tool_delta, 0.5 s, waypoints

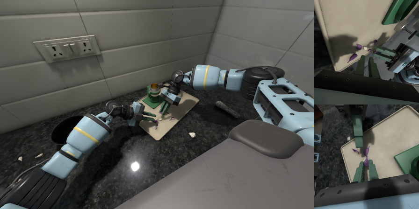R 30 465 404, -43 79 -44, -53 18 83, 13. L -23 458 361, 84 51 20, 33 -77 55, 12. Base. Head -27 45. Camera 514, 0 71 71, 100 0 0

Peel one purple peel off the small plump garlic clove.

R499512504490503500497 L500500500500500500501
